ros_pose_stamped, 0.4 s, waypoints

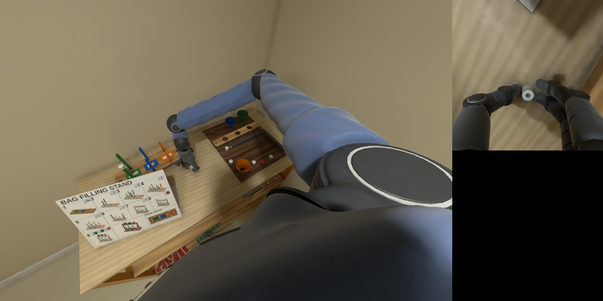R 662 -108 23, -1 0 -100, 91 40 0, 28, tips 0 -26 176, 15 24 178, -15 24 178. Base. Head -31 53. Camera 121 -45 868, 51 -31 -80, -52 -85 0
pose: {position: {x: 0.6619, y: -0.1085, z: 0.0226}, orientation: {x: -0.546, y: -0.838, z: 0.000, w: 0.004}}
gripper: {position: 0.0276}
thumb: {thumb_x: 0.0000, thumb_y: -0.0259, thumb_z: 0.1764}
index: {index_x: 0.0152, index_y: 0.0242, index_z: 0.1778}
middle: {middle_x: -0.0152, middle_y: 0.0244, middle_z: 0.1780}
base: {forward: 0.0000, left: 0.0000, turn_left: 0.000}
head: {pan: -0.548, tilt: 0.923}

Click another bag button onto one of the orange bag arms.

pose: {position: {x: 0.6622, y: -0.1085, z: 0.0227}, orientation: {x: -0.546, y: -0.838, z: 0.000, w: 0.004}}
gripper: {position: 0.0122}
thumb: {thumb_x: 0.0000, thumb_y: -0.0173, thumb_z: 0.1764}
index: {index_x: 0.0152, index_y: 0.0173, index_z: 0.1779}
middle: {middle_x: -0.0152, middle_y: 0.0159, middle_z: 0.1779}
